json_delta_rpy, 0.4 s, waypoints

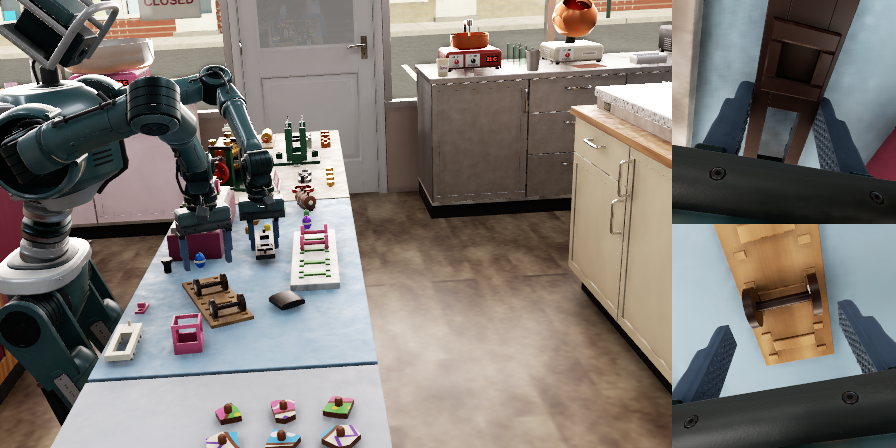R 335 -107 925, 0 1 -100, -92 -38 0, 82. L 440 139 866, 0 0 -100, -100 -8 0, 46. Base. Camera 591 -1632 1508, 2 95 -32, 100 -3 -5

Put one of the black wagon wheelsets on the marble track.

{"right": {"position": {"x": 0.0, "y": 0.4, "z": 0.1}, "rotation": {"roll": 0.2, "pitch": 0.3, "yaw": -0.1}}, "left": {"position": {"x": 55.3, "y": -0.5, "z": 62.1}, "rotation": {"roll": -0.1, "pitch": -0.5, "yaw": 0.0}, "grip": 0.39}, "base": {"forward": -0.5, "left": -0.1, "turn_left": 0.0}}
